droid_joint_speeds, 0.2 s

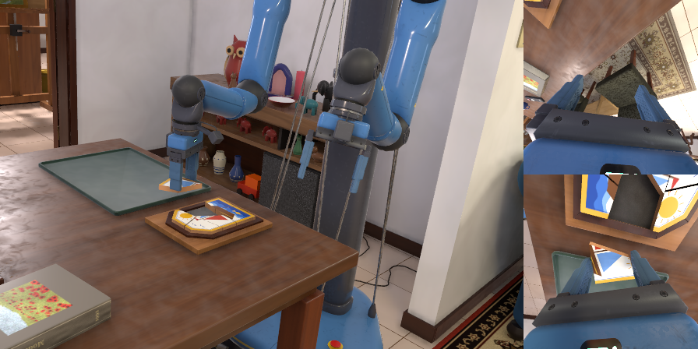R joints -8 10 97 0 -108 83, 486 -159 70, -1 -1 -100, 96 27 -1, 69. L joints 4 11 119 0 -110 26, 524 249 203, 34 3 -94, -48 87 -14, 94. Torso joints 687. Base. Camera 1420 685 558, -78 -52 -34, -58 81 10

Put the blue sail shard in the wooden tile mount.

[-0.58, 0.36, -0.55, -0.02, 0.22, 1.61, 0.38, 0.00, 0.00, 0.00, 0.00, 0.00, 0.00, 0.00, 0.000, 0.000, 0.000, 0.00]
